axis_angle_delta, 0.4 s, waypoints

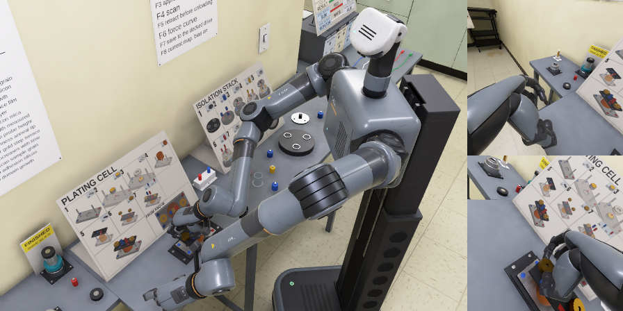R 589 87 57, 0 0 -100, 93 -37 0, 9, tips 12 29 107, 25 63 108, 6 45 63, -13 42 57. L 637 309 129, 24 -60 -77, -86 -49 12, 23, tips 17 -19 108, 26 -73 109, 6 -44 75, -13 -41 67. Base. Camera 505 948 1167, -6 -74 -67, -100 8 0

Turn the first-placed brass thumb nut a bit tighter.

right position: -0.1 -0.2 0.0; rotation: 0.00 0.00 -1.00 7.4; gripper: 0.0; thumb: 0.9 1.7 -0.8; index: -0.2 -1.8 -1.0; middle: 0.0 0.0 0.0; ring: 0.0 0.0 0.0
left position: 0.0 0.0 0.0; gripper: 2.3; thumb: 0.0 0.0 0.0; index: 0.0 0.0 0.0; middle: 0.0 -0.1 0.0; ring: 0.0 0.0 0.0
base: 0.0 0.0 0.0
